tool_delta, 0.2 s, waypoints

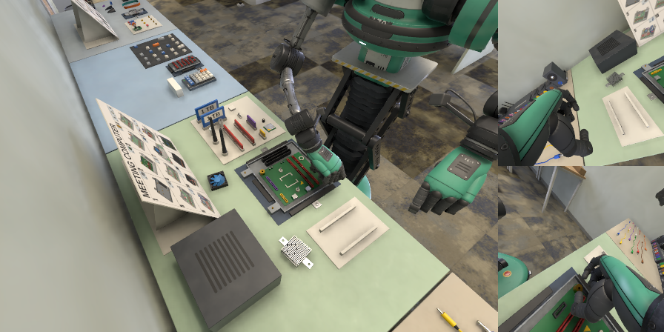R 209 677 474, 1 100 0, 81 -1 -58, 14, tips 17 26 106, 17 68 108, 7 44 74, -10 40 66, -22 39 60. L 337 489 273, -1 100 0, 74 1 67, 24, tips 17 -20 107, 16 -74 108, 6 -44 74, -10 -40 66, -21 -39 59. Base. Camera 703, -4 79 61, 100 5 0

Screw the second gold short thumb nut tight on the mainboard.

R500500505500500500501t500500500i500500500m500500500r500500500l500501499 L500500500500500500501t500500500i500500500m500500500r500500500l500500500 B500500500
